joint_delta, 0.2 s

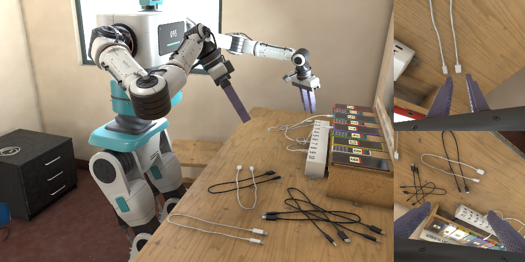R joints 70 39 -64 137 57 -101 61, 422 -104 224, 51 14 -85, -39 92 -8, 128. L joints 66 54 -70 67 60 -74 61, 589 509 67, 23 25 -94, -73 68 0, 30. Torso joints 355. Base. Camera 663 -1071 557, -35 86 -37, 93 37 0

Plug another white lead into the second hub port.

L492496499493499513490500 B500500500
